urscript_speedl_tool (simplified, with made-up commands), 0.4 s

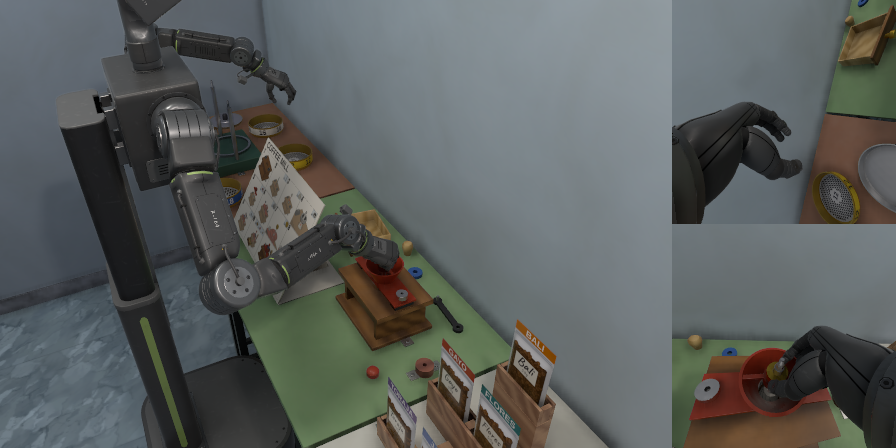R 77 879 1096, 3 90 43, 100 1 -9, 14, tips 12 21 105, 13 58 106, 5 37 56, -9 35 49, -19 34 45. L -210 725 1752, 4 95 29, -99 0 14, 35, tips 13 -15 104, 20 -63 105, 6 -63 105, -8 -34 56, -18 -33 50. Base. Camera 1058, -3 57 82, 100 5 0

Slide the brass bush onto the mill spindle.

right: speedl(in_tool([0.000, 0.000, 0.002, 0.00, 0.00, 0.00]), a=5)
right: rq_move(254)
right: set_thumb([0.003, 0.000, 0.001])
right: set_index([0.000, 0.000, 0.000])
right: set_middle([0.000, 0.000, 0.000])
right: set_ring([0.000, -0.001, 0.002])
right: set_little([0.001, 0.000, 0.002])
left: speedl(in_tool([0.000, 0.000, 0.000, 0.00, 0.00, 0.00]), a=5)
left: rq_move(144)
left: set_thumb([0.000, 0.000, 0.000])
left: set_index([0.000, 0.000, 0.000])
left: set_middle([0.000, 0.000, 0.000])
left: set_ring([0.000, 0.000, 0.000])
left: set_little([0.000, 0.000, 0.000])
set_base([0.000, 0.000, 0.000])
